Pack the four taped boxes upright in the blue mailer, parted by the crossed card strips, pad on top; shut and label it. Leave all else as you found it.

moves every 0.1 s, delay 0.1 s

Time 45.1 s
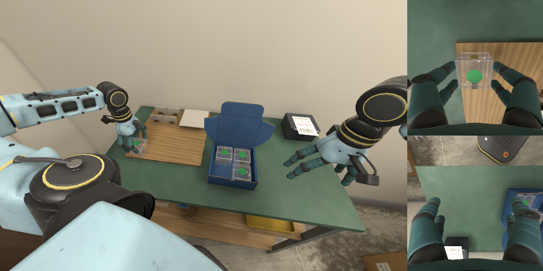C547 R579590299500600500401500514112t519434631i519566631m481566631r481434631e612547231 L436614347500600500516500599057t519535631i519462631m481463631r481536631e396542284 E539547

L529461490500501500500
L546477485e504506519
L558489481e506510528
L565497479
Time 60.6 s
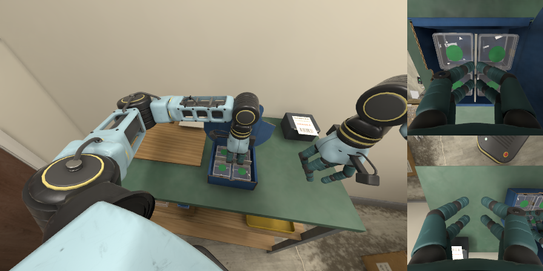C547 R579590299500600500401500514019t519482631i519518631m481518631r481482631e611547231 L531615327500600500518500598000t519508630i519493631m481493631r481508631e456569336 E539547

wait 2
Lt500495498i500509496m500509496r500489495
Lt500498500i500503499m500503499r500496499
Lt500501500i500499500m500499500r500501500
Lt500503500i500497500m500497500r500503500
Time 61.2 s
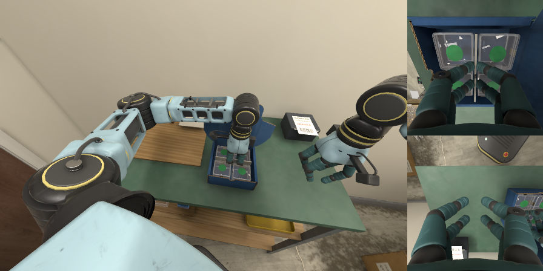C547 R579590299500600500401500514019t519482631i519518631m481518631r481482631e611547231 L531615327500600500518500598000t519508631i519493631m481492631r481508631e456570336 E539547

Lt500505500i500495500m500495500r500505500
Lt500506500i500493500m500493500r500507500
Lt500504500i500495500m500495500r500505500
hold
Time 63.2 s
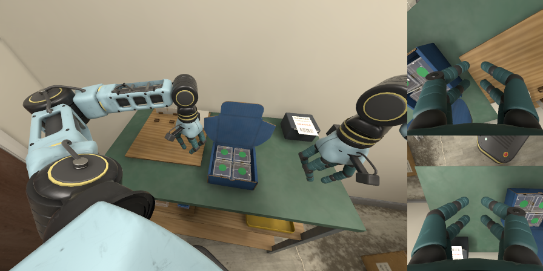C547 R579590299500600500401500514019t519482631i519518631m481518631r481482631e612547231 L490607340501600500413501550018t519517631i519483631m481483631r481517631e415555320 E539547

L470500560500451501500
L471500561501451501500
L471500561501451500500
L472500560501450500500
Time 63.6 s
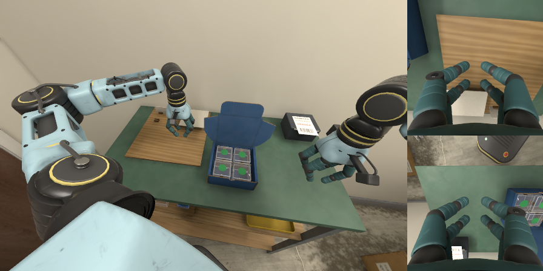C547 R579590299500600500401500514019t519482631i519518631m481518631r481482631e612547231 L480607360500600499400500496018t519517631i519483631m481483631r481517631e415556320 E539547

L472500560501450501500
L472500560501451501500e519506516
L472500561501451501500
L472500561502451501500
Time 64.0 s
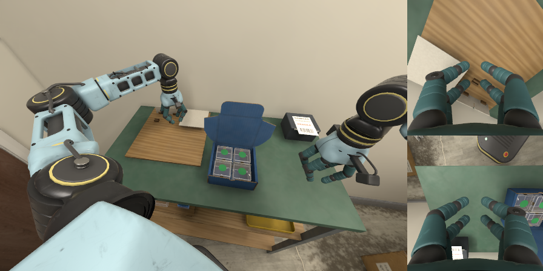C547 R579590299500600500401500514019t519482631i519518631m481518631r481482631e612547231 L470608381501600498418500442018t519517631i519483631m481483631r481517631e421558324 E539547

L472500561502451501500
L472500561502450501500
L474500557501453501500
L482500539501466501500
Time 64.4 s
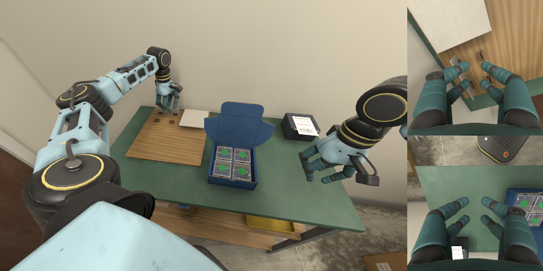C547 R579590299500600500401500514019t519482631i519518631m481518631r481482631e612547231 L461608402501600499462499407018t519517631i519483631m481483631r481517631e435560332 E539547

hold
L498499505
hold
hold
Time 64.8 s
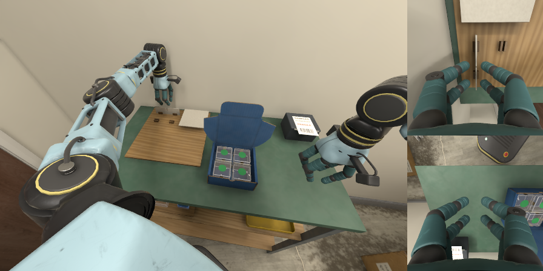C547 R579590299500600500401500514019t519482631i519518631m481518631r481482631e611547230 L457608409501600499484499401018t519517631i519483631m481483631r481517631e441559334 E539547

hold
L500507497
L499514496500499500500
L498520495
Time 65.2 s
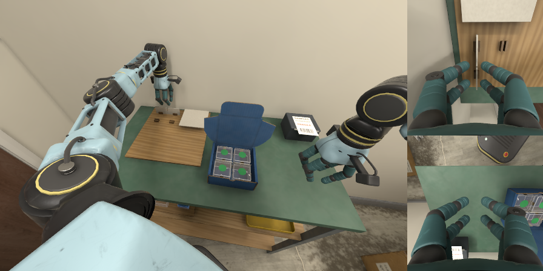C547 R579590299500600500401500514019t519482631i519518631m481518631r481482631e612547231 L457609409500600500484500401018t519517631i519483631m481483631r481517631e440560334 E539547

L498520496
L499517497
L500513498
L500508498
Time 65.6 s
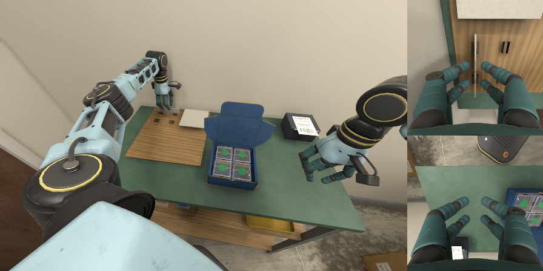C547 R579590299500600500401500514019t519482631i519518631m481518631r481482631e612547231 L456616409500600500485500401018t519517631i519483631m481483631r481517631e440562333 E539547

hold
hold
Lt500496500i500505500m500505500r500494500
hold
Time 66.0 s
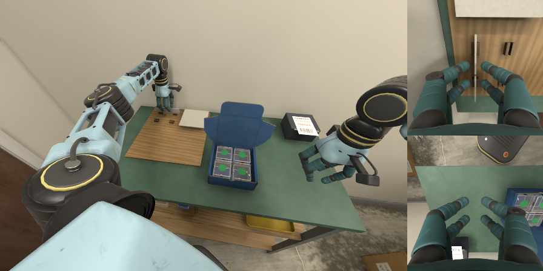C547 R579590299500600500401500514019t519482631i519518631m481518631r481482631e612547231 L456618409500600500485500401018t519517631i519483631m481483631r481517631e440563333 E539547

Lt500496500i500505500m500505500r500494500
Lt500496500i500505500m500505500r500494500
Lt500496500i500505500m500505500r500494500
Lt500496500i500505500m500505500r500494500
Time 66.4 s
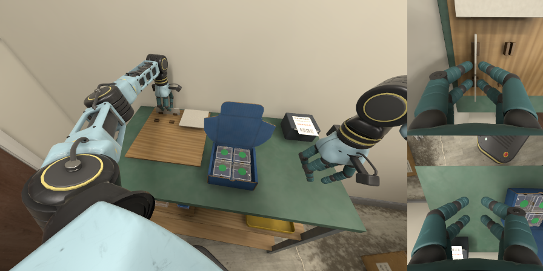C547 R579590299500600500401500514019t519482631i519518631m481518631r481482631e612547231 L456618409500600500485500401006t519511631i519489631m481490631r481510631e440563333 E539547

Lt500496501i500505500m500505500
Lt500496500i500501499m500500499r500499499
Lt500499499i500503498m500503498r500495498
Lt500497498i500508496m500509496r500490496
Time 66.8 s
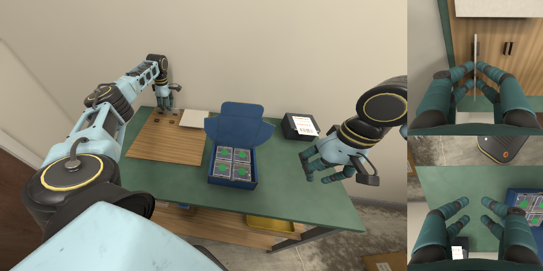C547 R579590299500600500401500514019t519482631i519518631m481518631r481482631e612547231 L456618409500600500485500401000t519508632i519491632m481491632r481508632e440563333 E539547

Lt500494497i500514494m500514494r500486494
Lt500493497i500515494m500515494r500485493
Li500513494
Lm500513494
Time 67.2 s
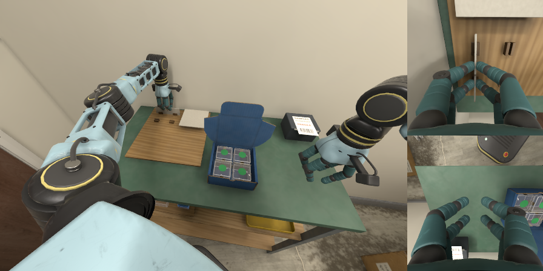C547 R579590299500600500401500514019t519482631i519518631m481518631r481482631e612547231 L456618409500600500485500401000t519508631i519493631m481493631r481507632e440563333 E539547

hold
hold
R485500505503500515500t500501500i500499500m500499500r500501500 L501479497
R470500512505501529500 L502460494499500499500
R458501517507501540500 L507455481494495495500
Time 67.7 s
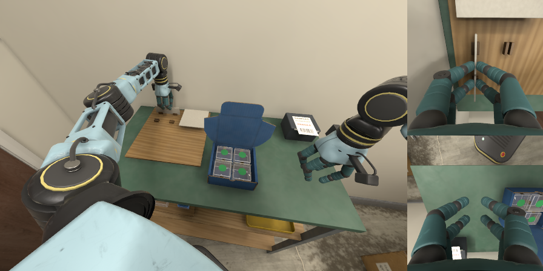C547 R575590301488599502402488514018t519483631i519517631m481517631r481483631e612549230 L457613408500600500485500401000t519508631i519493631m481493631r481507632e439561333 E539547

R454501518507501544500e501535498 L512463465487489491500
R453501519508501546500 L516476451480483487500
R452501519508501546500 L518483443476480484500e474500488
R451502519508501546500 L519486438475479482500e467500485
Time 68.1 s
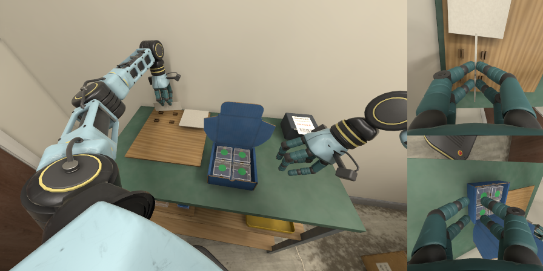C547 R558590307442581509420441512017t519483631i519517631m481517631r481483631e612562230 L461603395514598484499484401000t519508631i519493631m481493631r481507632e432560331 E539547

R451502519508502546500 L519487436474479482500e462496479
R451503519508502546500 L520487435474479482500
R451503520508502547500 L520488435473479482500
R451504520508502547500 L520488435473479481500
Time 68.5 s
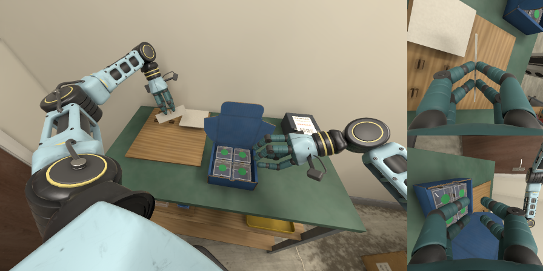C547 R541590314410541514460409506017t519483631i519517631m481517631r481483631e606580232 L469599375539585465516456411000t519508631i519493631m481493631r481507632e419557323 E539547

R453503519508502544500 L520488435473479481500
R466502513506502532500 L520488435474478481500
R481501506 L521489436474478482500
L520489440475479483500
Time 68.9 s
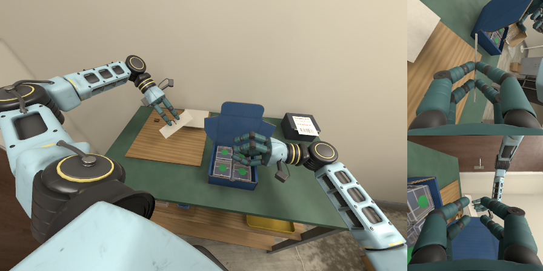C547 R529591319401502517498400500017t519483631i519517631m481517631r481483631e594594234 L476595353564563456523430432000t519508631i519493631m481493631r481507632e407548310 E539547

L520490445477481484500e480482465
L522492449477481484500e480503465
L528494452477480483500e477527460
Re499500501 L538496457475479482500e480546463
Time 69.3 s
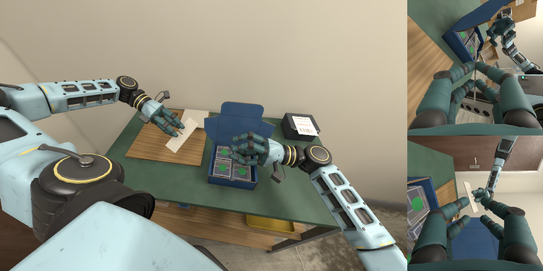C547 R528591320402500518500400500017t519483631i519517631m481517631r481483631e593595234 L484592337582539459521412458000t519508631i519493631m481493631r481507632e400546297 E539547

L549497462475479481500e487555469
L557499467474479481500e496558478
L562500472475479482500e502559482
L553500478479483485500t500492496i500512495e505550487
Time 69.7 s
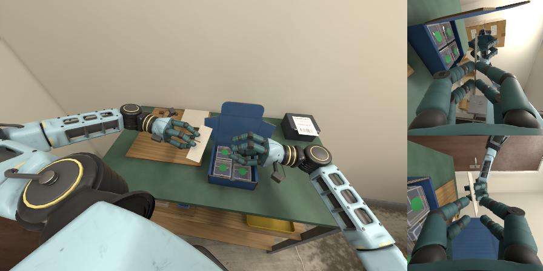C547 R528591320402500518500400500017t519483631i519517631m481517631r481483631e593595234 L501591326596511474508401488000t519508631i519493631m481493631r481507632e397564288 E539547

L534499485487489490500e505533492
Re502497501 Le503515496
L505499497
hold
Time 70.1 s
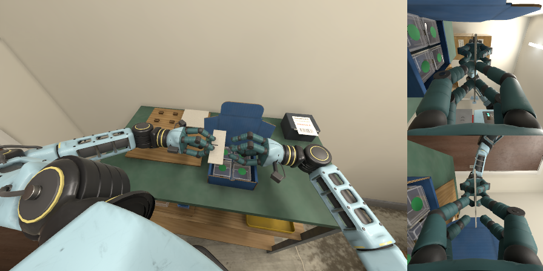C547 R528591320402500518500400500017t519483631i519517631m481517631r481483631e593595234 L510591323598500482500400500000t519507630i519493631m481493631r481507632e398572286 E539547

hold
R500500499492500502500
R499499499484500503500
R499499499478500504500
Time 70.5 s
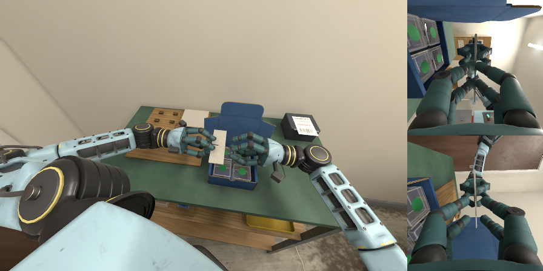C547 R528591320402500518501400507017t519483631i519517631m481517631r481483631e593594234 L510591323598500483500400500000t519507630i519493631m481493631r481507632e398572286 E539547

R499499499477500504500
R499499499477500504500
R499499499476500504500
R498499498476500504500
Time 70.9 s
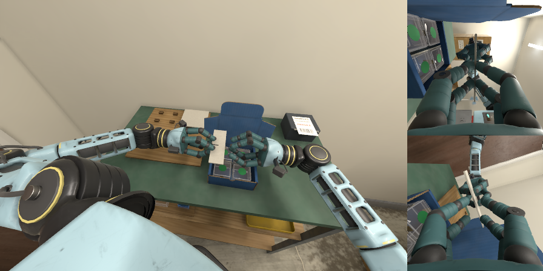C547 R528591320402500518506406533017t519483631i519517631m481517631r481483631e594593235 L510591323599500483500400500000t519507630i519493631m481493631r481507632e398572286 E539547

R498499498476500505500e505494502
R499500498476500505500
R499500499476500505500
R499500499477500504500e499500501
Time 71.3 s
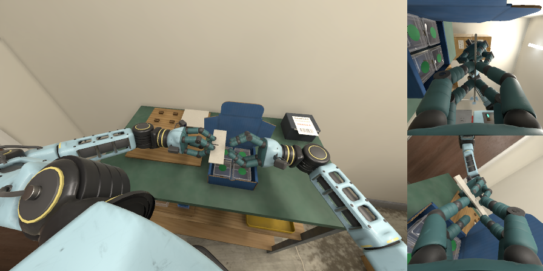C547 R527591320402500518511419558017t519483631i519517631m481517631r481483631e596591235 L510590323599500483500400500000t519507630i519493631m481493631r481507632e398572286 E539547

R499499499477500504500
R499499499477500504500
R499499499476500504500
R499500499476500504500
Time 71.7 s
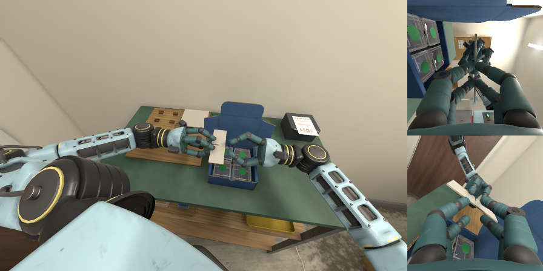C547 R527591320402500518514439578017t519483631i519517631m481517631r481483631e595591235 L510591323599500483500400500000t519507630i519493631m481493631r481507632e398572286 E539547

R499500498476500504500e499500501
R499500498476500505500
R499499498476500505500
R499499499477500505500
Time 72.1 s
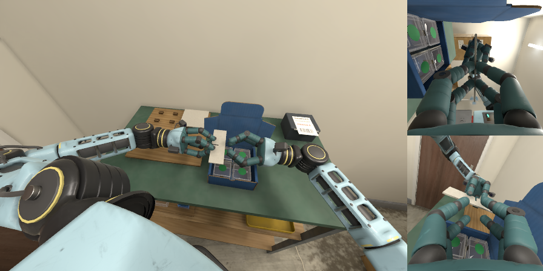C547 R526591320402500518516463592017t519483631i519517631m481517631r481483631e595591235 L510591323599500483500400500000t519507630i519493631m481493631r481507632e398572286 E539547

R499499499477500504500e500499501
R499499499477500504500e497503501
R498499499476500504500
R498499499476500504500
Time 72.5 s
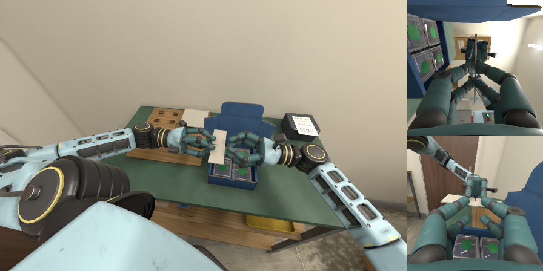C547 R526591320402500518518487598017t519483631i519517631m481517631r481483631e595591236 L510591323598500483500400500000t519507630i519493631m481493631r481507632e398572286 E539547

R498499499476500504500
R499499498476500504500e499500501
R499500498476500504500
R499500498477500505500e497504500
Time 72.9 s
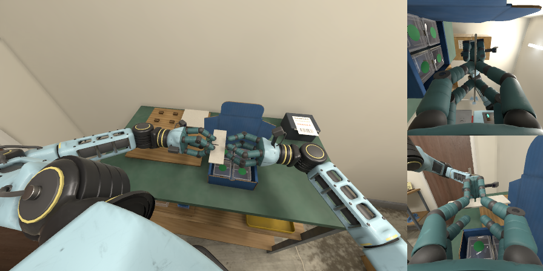C547 R525591320402501518517519597017t519483631i519517631m481517631r481483631e595591236 L510591323599500483500400500000t519507630i519493631m481493631r481507632e398572286 E539547

R499499499477500505500
R499499499477500505500
R499499499476500504500
R499500499476500504500e498500501
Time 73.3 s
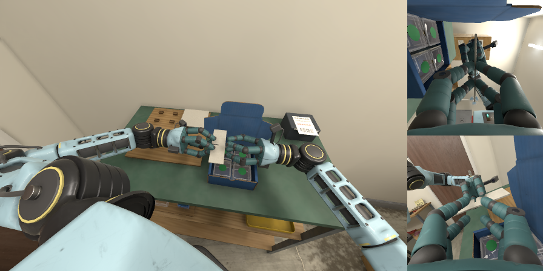C547 R525590321402500517516545588017t519483631i519517631m481517631r481483631e595591236 L510590323599500483500400500000t519507630i519493631m481493631r481507632e398572286 E539547

R499500499476500504500
R499499499476500504500
R498499498476500504500
R498499498476500504500e500500501
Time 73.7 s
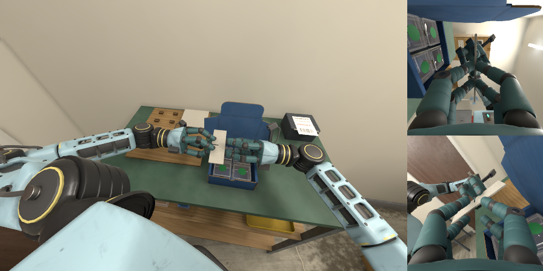C547 R524591321402500517513568572017t519483631i519517631m481517631r481484631e595591236 L510591323598500483500400500000t519507630i519493631m481493631r481507632e398572286 E539547

R498499499477500504500e496504500
R498499499477500505500r500499501
R498499499477500504500i500501501r500498501
R498500499476500504500
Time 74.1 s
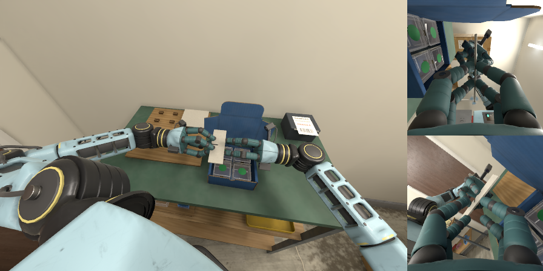C547 R524591321401500517509585551017t519483631i519517631m481517631r481484631e594591236 L510591323598500483500400500000t519507630i519493631m481493631r481507632e398572286 E539547

R498499499476500504500
R498499499476501504500e498502500
R498499499476501504500r500497501
R498499499476501504500r500499501
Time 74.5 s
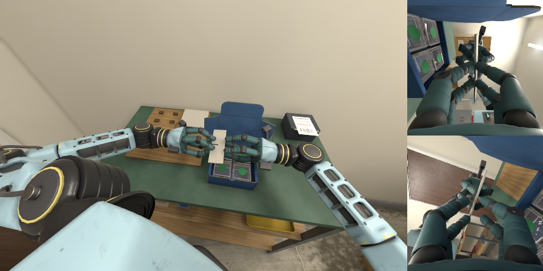C547 R524591321401501517506596529018t519483631i519517632m481517631r481483631e595591236 L510591323598500483500400500000t519507630i519493631m481493631r481507632e398572286 E539547

R498500499477500504500
R496500500483500504500r500501500 Lt500494497i500513493
R493500500489500503500
hold
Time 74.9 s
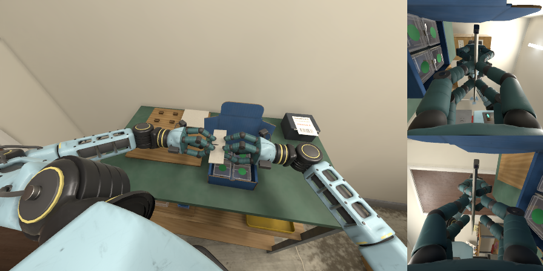C547 R522591321402500517501600505018t519483631i519517632m481517631r481483632e594591237 L510591323598500483500400500000t519507630i519493631m481493631r481507632e398572286 E539547

R496499499498500500500
hold
Rt500505500i500494500m500496501r500506500
hold
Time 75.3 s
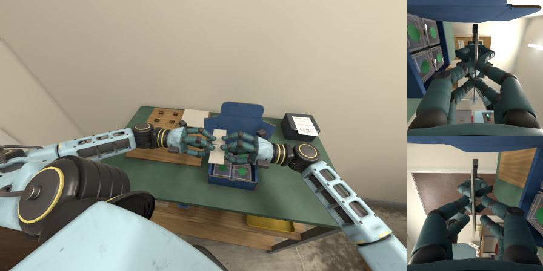C547 R521591321402500517501600502017t519483631i519517632m481517631r481483632e594591237 L510591323599500483500400500000t519508630i519494631m481493631r481507632e398572286 E539547

Rt500505500i500494500m500495500r500506500
Rt500505500i500494500m500494500r500506500
Rt500505500i500494500m500494500r500506500
Rt500506500i500494500m500494500r500506500 Lt500493497i500511495
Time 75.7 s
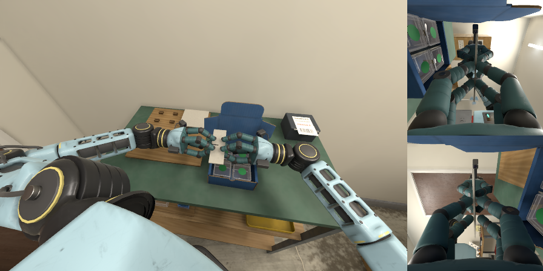C547 R521591321402500517501600502002t519491631i519509632m481510631r481491632e594591237 L510591323599500483500400500000t519508630i519494631m481493631r481507632e398572286 E539547

Rt500501499i500497499r500503499
Rt500504498i500493497m500494497r500506497
Rt500507496i500489494m500490494r500511494
Rt500509496i500486493m500487493r500514493
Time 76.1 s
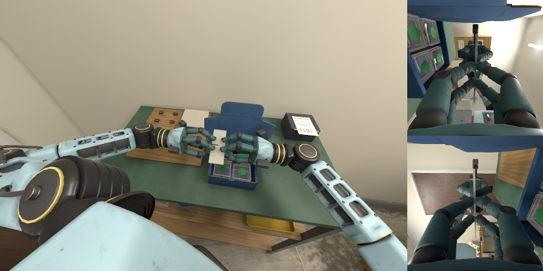C547 R521591321402500517501600502000t519493631i519507631m481507631r481493631e594591237 L510591323599500483500400500000t519508630i519494631m481493631r481507632e398572286 E539547

Rm500488494
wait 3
Lt500496499i500506498m500507497r500492497
Lt500499500i500501500m500501500r500500499
Lt500502500i500498500m500498500r500502500
Lt500504500i500496500m500496500r500504500
Lt500509499i500491499m500491499r500510499
Lt500508500i500491499
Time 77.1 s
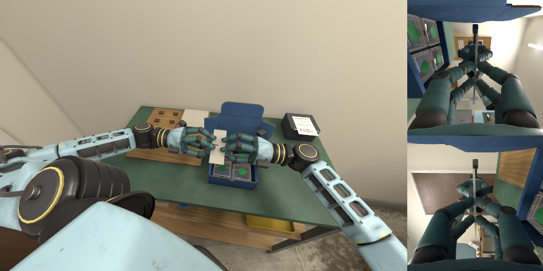C547 R521591321402500517501600502000t519493631i519507631m481507631r481493631e594591237 L510591323599500483500400500005t519511631i519490631m481489632r481510632e398572286 E539547

Lt500504501i500494500r500506500
Lm500498500r500502500
hold
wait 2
R507499496 L484498502506501507500
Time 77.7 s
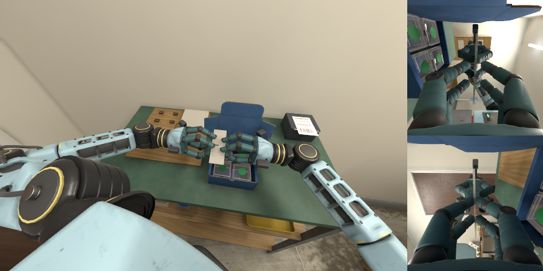C547 R521591321402500517501600502000t519493631i519507631m481507631r481493631e594591237 L510591323599500483500400500018t519517631i519483631m481483631r481517631e398572286 E539547

R514499493502500499500 L468497506514502515500t500505500i500494500m500495500r500505500
R516499491512498491500 L461497510525506520500t500517500i500483500m500483500r500517500
R513498491524495483500 L465497511533511522500t500528500i500472500m500472500r500528500
R509496492533492476500 L473497512538516522500t500535500i500465500m500464500r500535500e499487507
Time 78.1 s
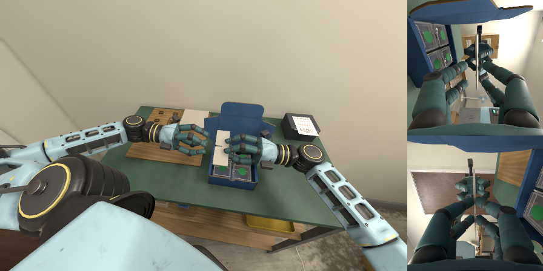C547 R525591320401504517505599508000t519493631i519507631m481507631r481493631e597589236 L501590326597518481515403482038t519528632i519473631m481473631r481527632e395566282 E539547

R507497493537491473500e513477504 L477498514540518522500t500531499i500468500m500468500r500532500
R505496492538491472500 L480498514541518521500t500519499i500476499m500476499r500524499
R504496492539490472500 L481498515541519521500t500510499
R504496492538487472500 L483499516539520520500
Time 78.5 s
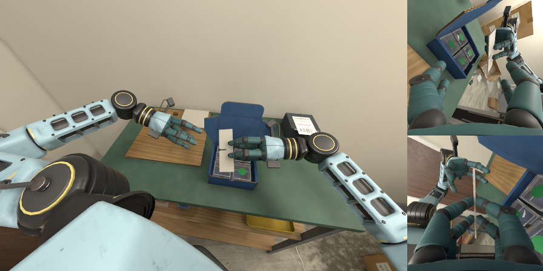C547 R527590317405527514531582549000t519493631i519507631m481507631r481493631e601582236 L493591330584550479528427438109t519563631i519437632m481437632r481563632e395562285 E539547

R504496494536482473500 L486500518537523519500
R504496497534479473500 L488502521533528518500
R503496498532476473500e499473514 L490503524529534517500
R502497498532476473500e499472514 L493504526525538517500
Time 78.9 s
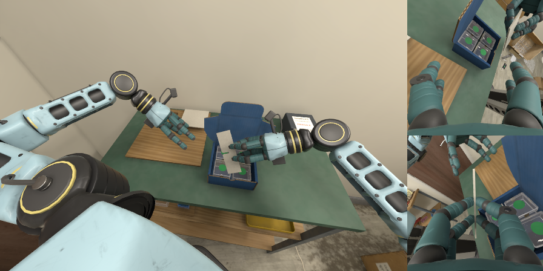C547 R529590316413548513538548579000t519493631i519507631m481507631r481493631e602577238 L488591336568572484521460411112t519566631i519434631m481434631r481566631e397560291 E539547

R502498498532475473500 L495505527524539517500
R502499499530472474500 L496505527524539517500
R501501499527469474500 L497506528524539517500
R500502500523466475500 L499507530523539517500
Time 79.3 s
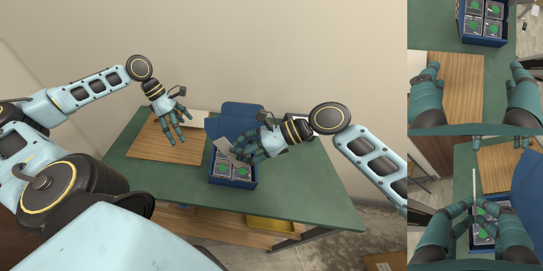C547 R530590316428568511520505598000t519493631i519507631m481507631r481493631e602569242 L485593345544588482484488402112t519566631i519434631m481434631r481566631e403556305 E539547

R499504501521464475500 L500509533523540516500
R499505501520463475500 L503511536521541514500
R499507502520463475500 L506513539518543511500
R500508502518462476500e481480516 L510516544513545509500
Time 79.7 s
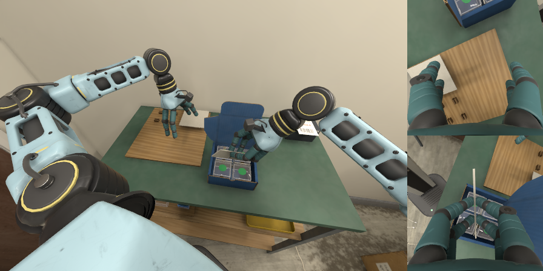C547 R530592316449586505472478593000t519493631i519507631m481507631r481493631e595560249 L484597358519598493437506423112t519566631i519434631m481434631r481566631e414553318 E539547

R500510504514460476500e477480517 L514519550509547507500e541494532
R500512505511459477500e472481518 L517522554507548507500e549493534
R500514507508458477500 L519524557506548506500
R500515508506458478500 L520524558507548506500
